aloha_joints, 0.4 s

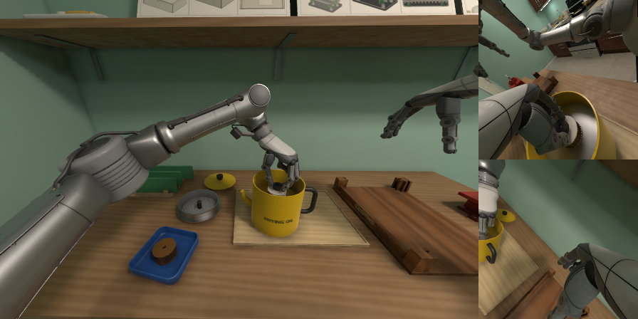R joints 0 96 54 112 101 -104 28, 409 -537 292, 0 0 -100, 100 0 0, 104, tips 9 -10 133, 25 112 135, 7 113 135, -11 113 131. L joints 103 13 -55 73 122 -82 -45, 507 -235 149, 0 -1 -100, 65 76 0, 19, tips 15 -30 134, 25 -66 135, 6 -65 134, -11 -47 60. Torso joints 558. Base. Head -14 24. Camera 144 -26 411, 89 -22 -41, -24 -97 0
[1.797, 0.227, -0.965, 1.270, 2.134, -1.429, -0.782, 0.19, 0.015, -0.030, 0.134, 0.025, -0.066, 0.135, 0.006, -0.065, 0.134, -0.011, -0.047, 0.060, 0.007, 1.680, 0.949, 1.961, 1.771, -1.818, 0.494, 1.00, 0.009, -0.010, 0.133, 0.025, 0.112, 0.135, 0.007, 0.113, 0.135, -0.011, 0.113, 0.131, 0.558, 0.000, 0.000, 0.000, -0.243, 0.419]

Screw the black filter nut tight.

[1.801, 0.224, -0.969, 1.270, 2.133, -1.432, -0.777, 0.23, 0.015, -0.028, 0.134, 0.026, -0.069, 0.135, 0.006, -0.067, 0.134, -0.011, -0.047, 0.060, 0.007, 1.680, 0.949, 1.960, 1.771, -1.818, 0.494, 1.00, 0.009, -0.010, 0.133, 0.025, 0.112, 0.135, 0.007, 0.113, 0.135, -0.011, 0.113, 0.131, 0.558, 0.000, 0.000, 0.000, -0.246, 0.421]
